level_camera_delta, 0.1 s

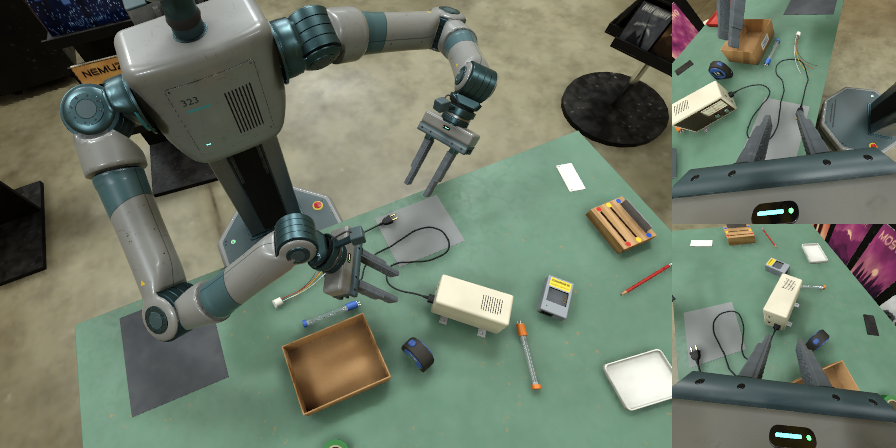R 55 798 271, 65 75 -8, -12 -1 -99, 46. L 141 818 529, -44 74 -52, -72 7 70, 46. Base. Camera 957, -7 88 47, 100 8 0

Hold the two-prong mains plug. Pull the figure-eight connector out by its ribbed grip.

R539538514502513506500 L471536490509517495500 B500500500
